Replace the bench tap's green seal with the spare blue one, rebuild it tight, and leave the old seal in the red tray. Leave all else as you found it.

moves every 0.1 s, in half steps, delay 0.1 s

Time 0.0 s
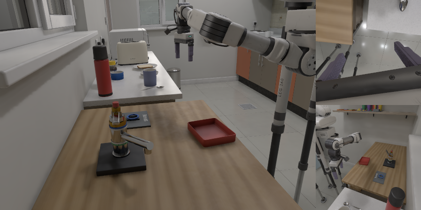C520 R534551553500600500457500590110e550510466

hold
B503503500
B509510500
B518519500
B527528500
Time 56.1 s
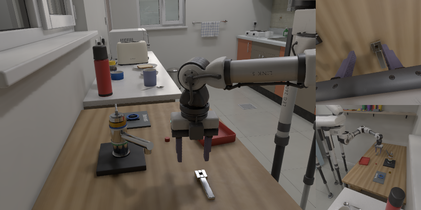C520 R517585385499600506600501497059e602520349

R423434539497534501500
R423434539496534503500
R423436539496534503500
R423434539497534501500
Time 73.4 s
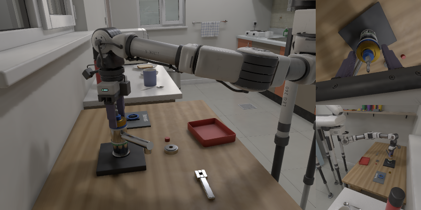C520 R467569410500600500522500598055e551528381

hold
hold
R500500500500492500500
R500500500500454500500
R500500500500412500500
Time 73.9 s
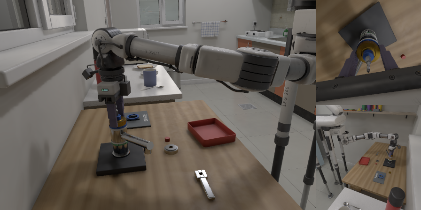C520 R467569410500600500520500598048e551528381

R500500500500388500500
R500500500500382500500
R500500500500382500500
R500500500500382500500
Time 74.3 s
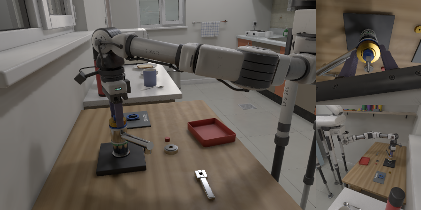C520 R467569410500600500452500588048e551527381

R500500500500382500500
R500500500500382500500
R500500500500382500500
R500500500500382500500
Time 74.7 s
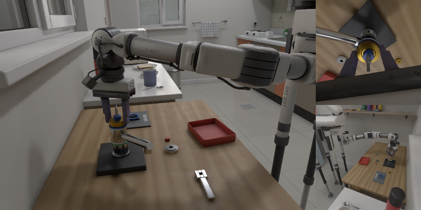C520 R467569410500600500403499524048e552526381

R500500500500382500500
R500500500500382500500e500500500
R500500500500382500500
R500500500500382500500
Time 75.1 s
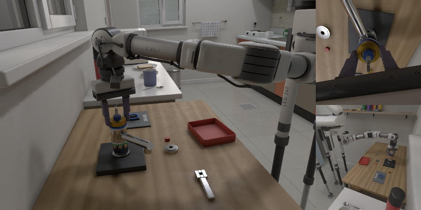C520 R467569410499600500423500436048e552525381

R500500500500382500500
R500500500500382500500
R500500500500382500500
R500500500500382500500
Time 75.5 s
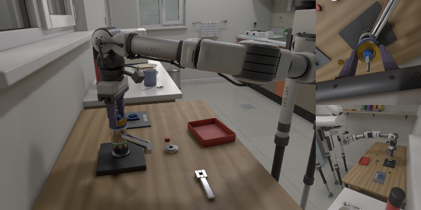C520 R467569410499600500485500401048e552524381

R500500500500382500500
R500500500500382500500
R500500500500382500500
R500500500500382500500
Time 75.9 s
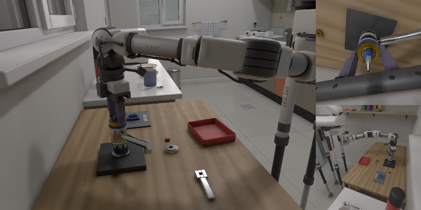C520 R467569410499600500563500422048e553522382

R500500500500382500500
R500500500500382500500
R500500500500382500500
R500500500500382500500
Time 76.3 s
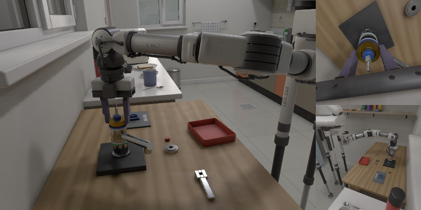C520 R467569410499600500600501494048e553520382

R500500500500382500500
R500500500500390500500
R500500500500428500500
R500500500500470500500
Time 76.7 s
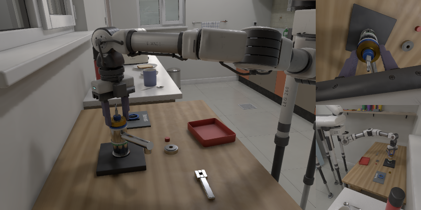C520 R467569410500600500573500569048e553517383

hold
hold
R500500500500500500510
hold
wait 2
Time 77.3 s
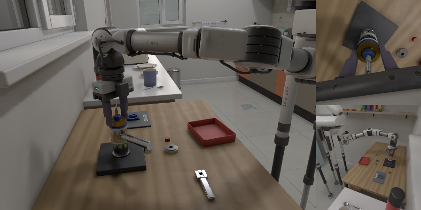C520 R467569410500600500563500578048e553517383

hold
hold
R500500500500508500500
R500500500500546500500
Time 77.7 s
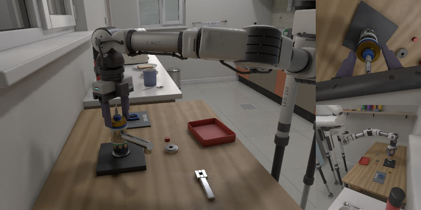C520 R467569410500600500563500578058e553517383

R500500500500588500500e497514496
R500500500500612500500
R500500500500618500500
R500500500500618500500
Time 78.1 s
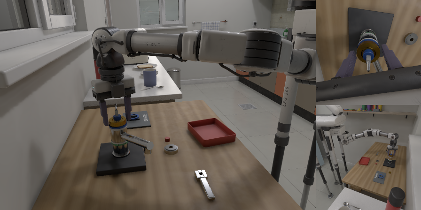C520 R467569410500600500593501537058e553519382

R500500500500618500500
R500500500500618500500
R500500500500618500500
R501500498500618500500
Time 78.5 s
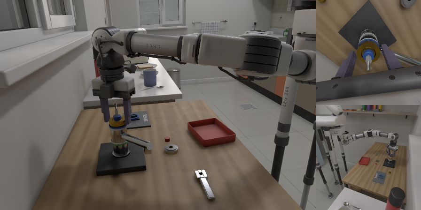C520 R467568410499600500590501456058e553521382

R500500500500618500500
R500500500500618500500
R500502500500618500500
R500500500500618500500
